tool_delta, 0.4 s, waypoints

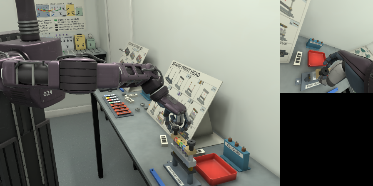R 109 404 812, 0 100 -2, 93 -1 -35, 33, tips 13 17 104, 20 62 105, 5 62 105, -8 33 55, -18 33 49. Base. Camera 559, -1 33 95, 100 3 0

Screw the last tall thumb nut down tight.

R500500500499501446499t500501501m500499501r500500501l500500501 B500500500
